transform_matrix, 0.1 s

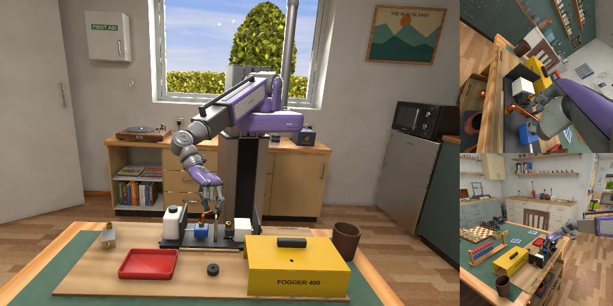R 534 -355 391, 29 -2 -96, 76 61 22, 22, tips 15 29 122, 24 66 123, 6 66 123, -9 31 78, -18 32 70. Base. Camera 1175 -510 758, -92 29 -28, 29 96 5
matrix: -0.580 0.760 0.292 0.534 0.791 0.612 -0.021 -0.355 -0.195 0.219 -0.956 0.391; gripper: 0.022; thumb: 0.015 0.029 0.122; index: 0.024 0.066 0.123; middle: 0.006 0.066 0.123; ring: -0.009 0.031 0.078; little: -0.018 0.032 0.070
base: 0.000 0.000 0.000

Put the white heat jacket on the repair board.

matrix: -0.519 0.809 0.276 0.539 0.836 0.548 -0.034 -0.349 -0.179 0.213 -0.961 0.411; gripper: 0.034; thumb: 0.015 0.021 0.122; index: 0.024 0.074 0.123; middle: 0.006 0.074 0.123; little: -0.018 0.032 0.071
